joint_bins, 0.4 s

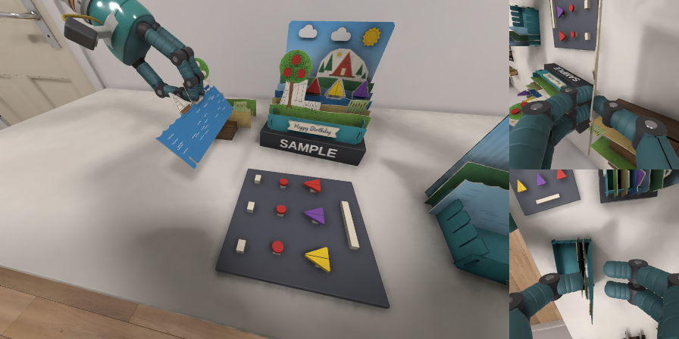R joints 102 71 -70 106 106 -96 71, 440 -216 275, 0 0 -100, 98 -20 0, 19, tips 0 -19 129, 12 17 130, -12 17 131. L joints 62 73 -56 98 122 -59 -68, 468 183 127, 1 -69 -72, 4 72 -69, 0, tips 0 6 145, 12 -8 146, -12 -8 146. Torso joints 473. Base. Head 11 43. Camera 189 16 229, 72 14 -68, 19 -98 0

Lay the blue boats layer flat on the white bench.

128 128 128 128 128 128 128 37 128 128 128 128 128 128 128 128 128 126 129 127 129 129 131 129 0 128 128 128 128 128 128 128 128 128 128 128 128 128 128 128
